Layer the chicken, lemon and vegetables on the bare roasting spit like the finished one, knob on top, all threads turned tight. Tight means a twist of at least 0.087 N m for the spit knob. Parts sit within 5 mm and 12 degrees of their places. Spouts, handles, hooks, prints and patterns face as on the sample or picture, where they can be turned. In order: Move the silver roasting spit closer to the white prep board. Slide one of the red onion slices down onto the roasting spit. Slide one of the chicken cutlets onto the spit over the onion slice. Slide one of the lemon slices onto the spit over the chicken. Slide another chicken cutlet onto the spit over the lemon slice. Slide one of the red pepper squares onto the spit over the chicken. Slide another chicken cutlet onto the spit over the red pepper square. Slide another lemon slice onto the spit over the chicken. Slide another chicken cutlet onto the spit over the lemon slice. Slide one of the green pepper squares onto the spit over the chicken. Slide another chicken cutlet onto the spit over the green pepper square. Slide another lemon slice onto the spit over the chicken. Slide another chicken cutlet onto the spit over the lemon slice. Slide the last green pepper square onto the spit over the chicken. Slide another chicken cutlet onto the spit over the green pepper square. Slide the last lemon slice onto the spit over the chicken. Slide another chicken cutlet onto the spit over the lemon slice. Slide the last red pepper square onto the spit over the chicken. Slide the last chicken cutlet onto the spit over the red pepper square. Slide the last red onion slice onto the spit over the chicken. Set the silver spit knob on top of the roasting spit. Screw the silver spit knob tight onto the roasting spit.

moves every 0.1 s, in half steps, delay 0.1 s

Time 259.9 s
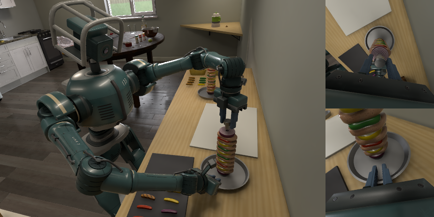C529 R543672398560560553567499426014e446606355 L554612411501600500567500426038e541569483

L502502499500394500500
L503502497500416500500
L503502497500460500500
L502502499
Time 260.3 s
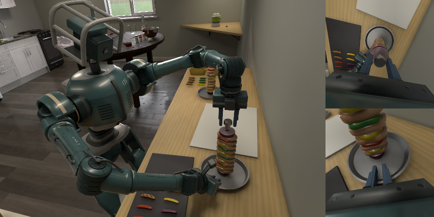C529 R543672398560560553567499426014e446606355 L554612411501600500599500483038e541568483

hold
hold
L503504500500500500497
L503504500500500500496
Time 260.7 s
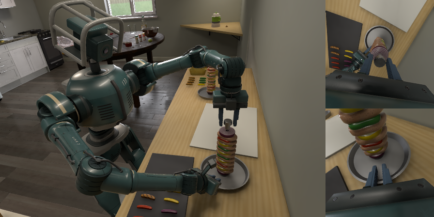C529 R543672398560560553567499426014e446606355 L554612411501600500599499484038e541568483

L502504499501500502497
L502504499501508502500
L502502499500544500497
L503502497500584500500
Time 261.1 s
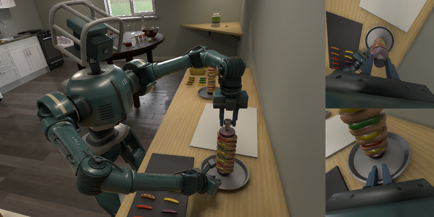C529 R543672398560560553567499426014e446606355 L554613411500600500597500478030e541569483

L502500499500602500497
L502500499500606500500
L502500499501606502500
L502500499501606502500
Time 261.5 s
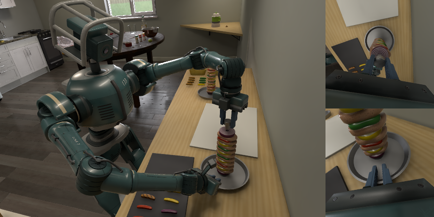C529 R543672398560560553567499426014e446606355 L554613411501600500556500417029e542571483

L502500499500606500500
L502500499498606501500e501502502
L502500499500606500500
L502500499500606500500
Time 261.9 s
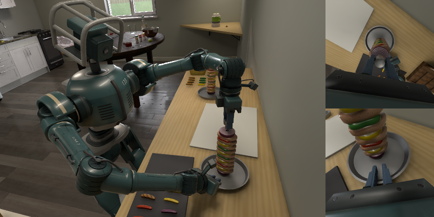C529 R543672398560560553567499426014e446606355 L554613411500600500480500402029e542572483

L502500499500606500500
L502500499501604502500
L502500499501604502500
L502500499500606500500
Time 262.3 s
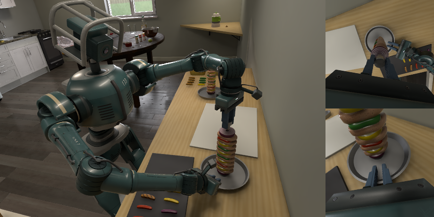C529 R543672398560560553567499426014e446606355 L554613411500600500416500446029e542574482

L502500499500608500500
L502500499500608500500
L502500499500606500500
L502500499500604500500
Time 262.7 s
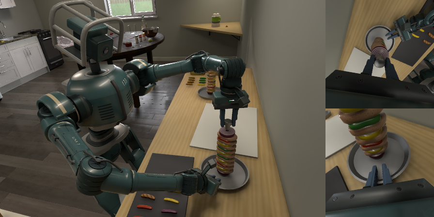C529 R543672398560560553567499426014e446606355 L554613411500600500403500523029e542575482

L502500499500606500500
L502500499500606500500e500498500
L502500499500608500500
L502500499500606500500
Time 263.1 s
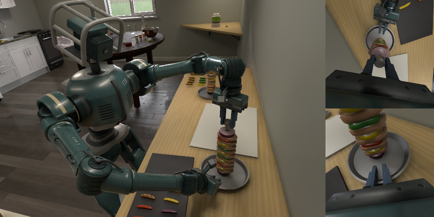C529 R543672398560560553567499426014e446606355 L554613411500600500440500580029e543576482

L502500499500606500500
L502500499500606500500
L502500499500608500500
L502500499500606500500
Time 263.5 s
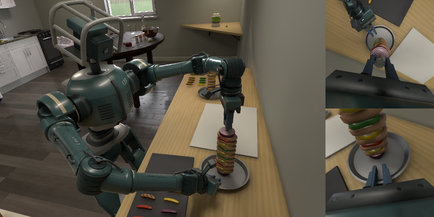C529 R543672398560560553567499426014e446606355 L554613411500600500515500599029e543577482

L503500497500606500500
L503500497502598499500
L503500497500562500500
L502500499500522500500
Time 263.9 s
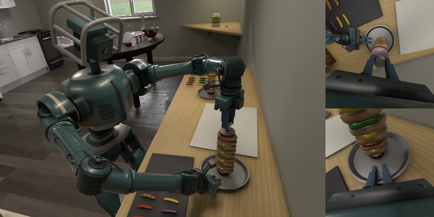C529 R543672398560560553567499426014e446606355 L554613411500600500580500560029e543578482

hold
L502500499500500500500
hold
L503500497500500500509
hold
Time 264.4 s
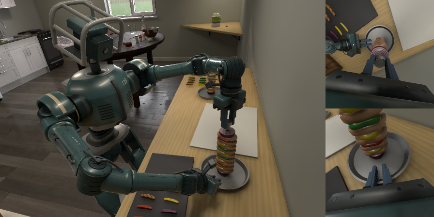C529 R543672398560560553567499426014e446606355 L554613411500600500586500552030e543578482

L502500499
hold
L502502499501492502500
L503502500501456502500
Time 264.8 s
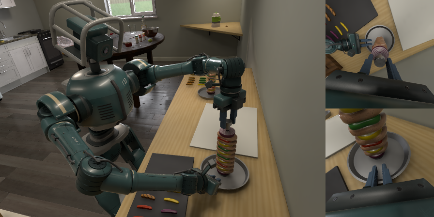C529 R543672398560560553567499426014e446606355 L554613411500600500585500552038e543578481

L502502499500416500500
L502502499500396500500e498490504
L502502499500394500500
L503502500500394500500
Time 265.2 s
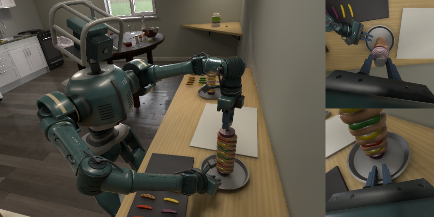C529 R543672398560560553567499426014e446606355 L554613411500600500548500588038e543577482

L503502500500394500500
L502502499500394500500
L502502499500392500500
L502502499500394500500
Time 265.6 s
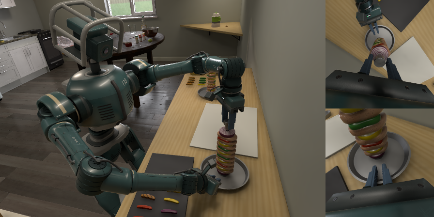C529 R543672398560560553567499426014e446606355 L554613411500600500471500596038e542576482

L503502497498394501500
L503500497498394501500
L503500500500392500500
L503502500500392500500
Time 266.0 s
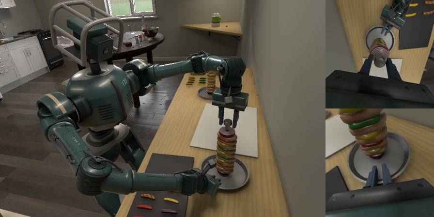C529 R543672398560560553567499426014e446606355 L554612411500600500407500536038e542575482

L502502499500394500500
L502502499500394500500e498488501
L502502499500394500500
L502502499500394500500
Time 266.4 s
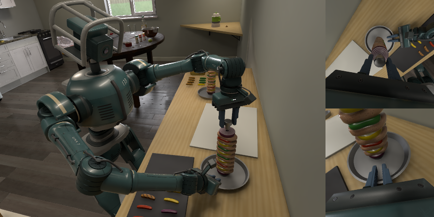C529 R543672398560560553567499426014e446606355 L554613411500600500405500467038e542574483

L502502499500394500500
L502502499500394500500
L503502500500394500500
L503502500500394500500
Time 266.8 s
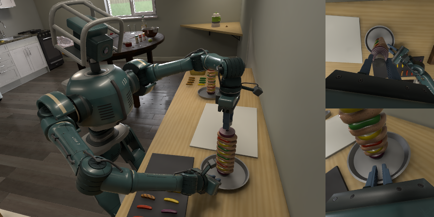C529 R543672398560560553567499426014e446606355 L554613411500600500458500409038e542573483

L502500499500394500500
L502502499500394500500
L503502497500394500500e496488501
L503502497498394501500
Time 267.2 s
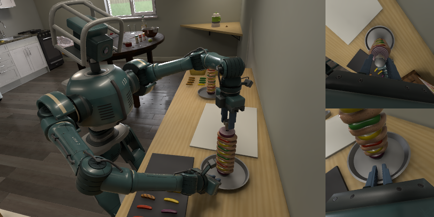C529 R543672398560560553567499426014e446606355 L554613411501600500544500410038e541571483

L502500499498392501500
L503502500500392500500
L503502500500400500500
L502502499500438500500
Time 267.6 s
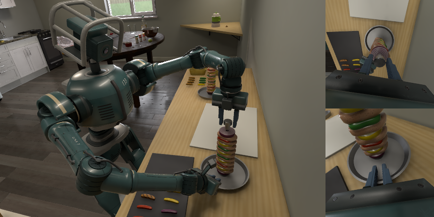C529 R543672398560560553567499426014e446606355 L554613411501600500595499469038e541569483

L502502499501478502500
hold
L502502499500500500500
hold
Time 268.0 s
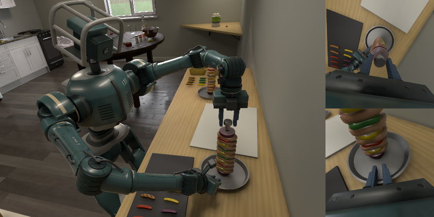C529 R543672398560560553567499426014e446606355 L554613411500600500599500487038e541569483

hold
L502502499500500500497
L502504499
L504504499500500500497
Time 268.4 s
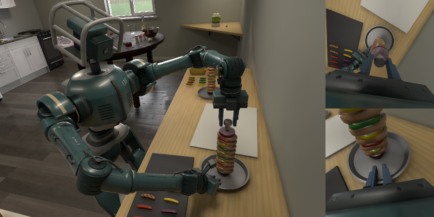C529 R543672398560560553567499426014e446606355 L554613411500600500599500487035e541569483

L504504499501508502500
L502502499501544502497
L502502499500580500500
L502502499500598500497
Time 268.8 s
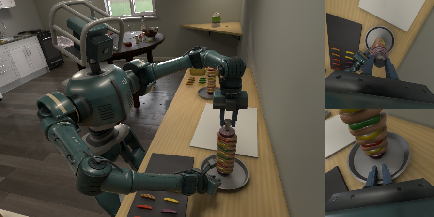C529 R543672398560560553567499426014e446606355 L554613411500600500594500466029e541570483

L502502499500600500500
L502502499500602500500
L502502499500602500500
L502502499501602502500
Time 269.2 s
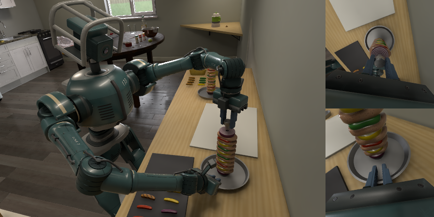C529 R543672398560560553567499426014e446606355 L554613411501600500545500411029e542572483

L502502499501596502500e499498498
L502502499500560500500
L502502499500520500500
hold
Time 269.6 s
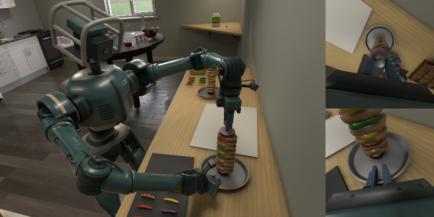C529 R543672398560560553567499426014e446606355 L554613411500600500491500400029e542571483

hold
L502502499500542500500
L502502499500586500500
L502502499500600500500
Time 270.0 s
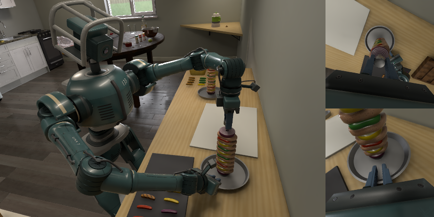C529 R543672398560560553567499426014e446606355 L554613411500600500479500402029e542572483

L502500499501602502500
L502500499501602502500
L502500499500602500500
L502500499500600500500
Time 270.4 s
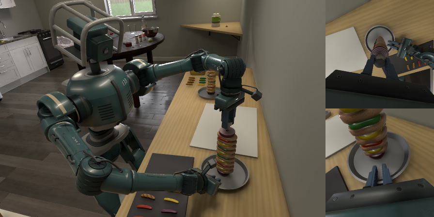C529 R543672398560560553567499426014e446606355 L554613411500600500412500452029e542574482

L502500499500594500500
L502500499500558500500
L502500499500522500500
hold
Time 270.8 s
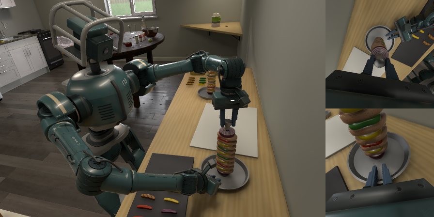C529 R543672398560560553567499426014e446606355 L554613411500600500400500505029e542575482

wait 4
L502498499
hold
hold
L502498499500542500500
L502498499500584500500
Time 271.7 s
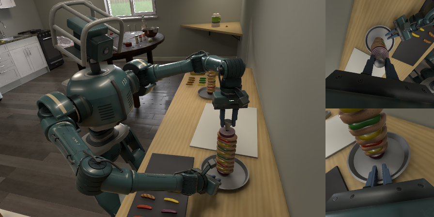C529 R543672398560560553567499426014e446606355 L554613411500600500400500509029e542575482

L502498499500602500500
L502498499500600500500
L502498499500600500500
L502498499500602500500
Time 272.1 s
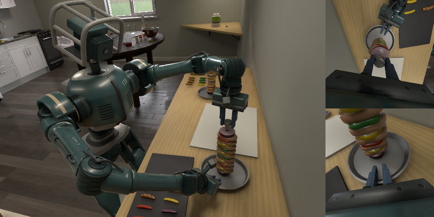C529 R543672398560560553567499426014e446606355 L554613411500600500432500574030e543576482

L502500499500604500508
L502502499501598502500e499496498
L502502499501562502500
L502502499
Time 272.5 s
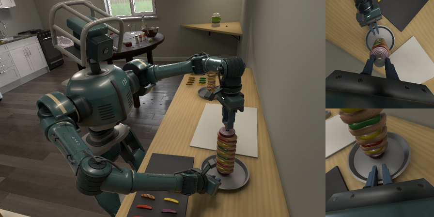C529 R543672398560560553567499426014e446606355 L554613411500600500491500600030e543576482

L502502499500504500500
L503502497500500500508
hold
hold
L503502497500538500500
